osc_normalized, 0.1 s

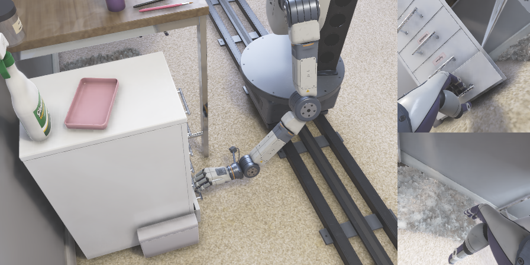R 610 -133 342, 0 0 -100, 100 0 0, 96, tips 15 -12 123, 21 106 124, 4 106 125, -13 107 122, -28 104 102. L 431 490 55, 68 19 -71, -68 -18 -71, 22, tips 15 -29 124, 21 -65 125, 4 -66 125, -12 -66 122, -27 -68 110. Base. Camera 397 1309 1376, 1 -64 -77, -100 2 -3

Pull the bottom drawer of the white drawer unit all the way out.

[0.000, 0.000, 0.000, 0.000, 0.000, 0.000, -1.00, 0.000, 0.000, 0.000, 0.000, 0.000, 0.000, 0.000, 0.000, 0.000, 0.000, 0.000, 0.000, 0.000, 0.000, 0.000, 0.000, 0.000, 0.000, 0.000, 0.000, 0.000, 0.61, 0.001, -0.024, 0.004, 0.000, 0.011, 0.001, 0.000, 0.018, 0.002, 0.000, 0.017, 0.000, 0.000, 0.016, 0.000, 0.000, 0.000, 0.000]
